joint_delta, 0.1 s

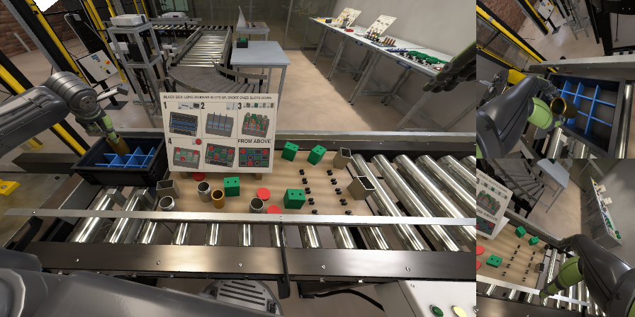R joints 137 64 -90 108 -83 98 -136, 404 -292 436, 0 0 -100, 100 0 0, 96, tips 15 -12 123, 21 106 124, 4 106 125, -13 107 122, -28 104 102. L joints 92 81 -83 101 57 -89 72, 457 528 200, -3 0 -100, -57 -82 2, 37, tips 15 -20 124, 24 -72 125, 6 -73 126, -10 -42 56, -22 -42 51. Torso joints 464. Base. Head 10 47. Camera 101 15 559, 67 12 -73, 17 -98 0

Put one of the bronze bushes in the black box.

R503500498500501500500500t500500500 L499477485394478516506485t503469491i498514496m499515495r500500500l501501501 B500500500
